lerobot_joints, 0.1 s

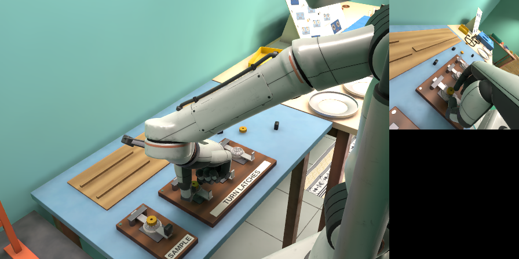R joints -52 -6 130 -62 86 100, 378 190 44, 0 0 -100, 57 -82 0, 9, tips 25 45 154, 24 90 157, 9 62 105, -14 57 94, -30 55 85. Torso joints 359. Base. Camera -288 490 736, 75 -34 -57, -44 -90 -4
{"j1.pos": -52.2, "j2.pos": -5.8, "j3.pos": 130.4, "j4.pos": -62.3, "j5.pos": 85.6, "j6.pos": 99.7, "grip.pos": 7, "thumb_x.pos": 24.6, "thumb_y.pos": 45.4, "thumb_z.pos": 154.3, "index_x.pos": 24.5, "index_y.pos": 90.4, "index_z.pos": 157.2, "middle_x.pos": 9.2, "middle_y.pos": 61.9, "middle_z.pos": 105.3, "ring_x.pos": -13.7, "ring_y.pos": 56.9, "ring_z.pos": 93.8, "little_x.pos": -30.2, "little_y.pos": 55.4, "little_z.pos": 84.7, "t1.pos": 359.2, "forward.pos": 0.0, "left.pos": 0.0, "turn_left.pos": 0.0}

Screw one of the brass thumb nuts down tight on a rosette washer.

{"j1.pos": -50.3, "j2.pos": -6.8, "j3.pos": 131.5, "j4.pos": -62.4, "j5.pos": 84.4, "j6.pos": 98.7, "grip.pos": 6, "thumb_x.pos": 24.7, "thumb_y.pos": 45.6, "thumb_z.pos": 154.0, "index_x.pos": 24.9, "index_y.pos": 87.4, "index_z.pos": 156.5, "middle_x.pos": 9.1, "middle_y.pos": 61.9, "middle_z.pos": 105.0, "ring_x.pos": -13.7, "ring_y.pos": 56.8, "ring_z.pos": 93.8, "little_x.pos": -29.8, "little_y.pos": 55.5, "little_z.pos": 84.4, "t1.pos": 359.1, "forward.pos": -0.1, "left.pos": 0.0, "turn_left.pos": 0.0}
